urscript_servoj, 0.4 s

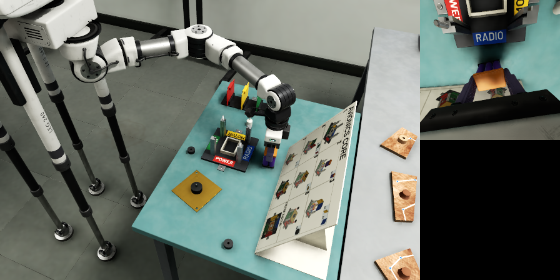R joints -45 90 92 80 90 88 139, 836 55 61, 0 0 -100, -11 99 0, 58. Torso joints 619. Base. Camera 915 -693 884, -25 64 -73, 93 36 -1
servoj([-0.7869, 1.5711, 1.6086, 1.3894, 1.5636, 1.5319, 2.4257])
rq_move(122)
set_torso([0.619])
set_base([0.000, 0.000, 0.0000])

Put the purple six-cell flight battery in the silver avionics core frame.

servoj([-0.8255, 1.6743, 1.5239, 1.4486, 1.4736, 1.6279, 2.4125])
rq_move(145)
